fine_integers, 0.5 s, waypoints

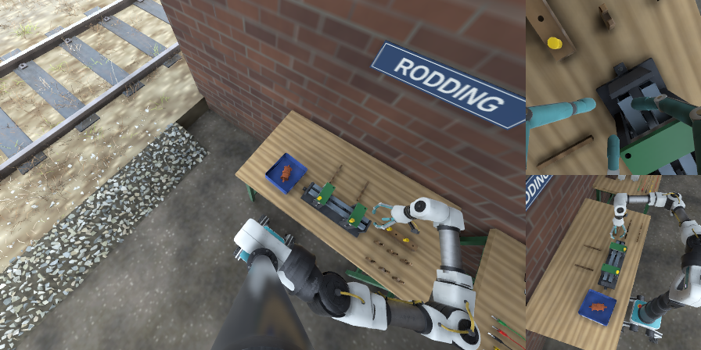R 493 -386 155, -3 6 -100, -50 86 7, 50, tips 0 -32 200, 28 16 199, -27 16 199. Base. Camera 22 23 1120, 29 23 -93, 61 -79 -1
49314,-38628,15550,8105,-30182,-1023,5043,0,-3166,19956,2760,1566,19935,-2724,1573,19940,0,0,0

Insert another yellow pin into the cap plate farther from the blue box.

53252,-51240,9762,8101,-30199,-947,5077,0,-3229,19932,2807,1578,19936,-2794,1615,19905,5,-26,2
